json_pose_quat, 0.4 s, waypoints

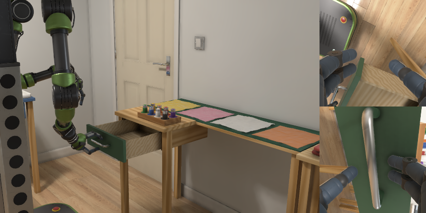R 320 -97 694, 96 -2 -29, 29 0 96, 42, tips 0 -30 145, 12 29 146, -12 29 146. L 360 200 853, 0 0 -100, 94 34 0, 45, tips 0 32 146, 12 -30 147, -12 -30 147. Base. Camera -573 -1664 1337, 63 74 -24, 76 -65 0
{"right": {"position": [0.320, -0.097, 0.694], "rotation": [0.424, 0.573, 0.564, 0.417], "gripper": 0.042, "thumb": [0.000, -0.030, 0.145], "index": [0.012, 0.029, 0.146], "middle": [-0.012, 0.029, 0.146]}, "left": {"position": [0.360, 0.200, 0.853], "rotation": [0.001, -0.574, -0.819, 0.000], "gripper": 0.045, "thumb": [0.000, 0.032, 0.146], "index": [0.012, -0.030, 0.147], "middle": [-0.012, -0.030, 0.147]}, "base": [0.000, 0.000, 0.000]}

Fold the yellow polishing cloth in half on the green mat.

{"right": {"position": [0.287, -0.097, 0.705], "gripper": 0.040, "thumb": [0.000, -0.029, 0.145], "index": [0.012, 0.028, 0.147], "middle": [-0.012, 0.028, 0.146]}, "left": {"rotation": [0.001, -0.574, -0.819, 0.001], "gripper": 0.046, "index": [0.012, -0.031, 0.147], "middle": [-0.012, -0.031, 0.147]}}
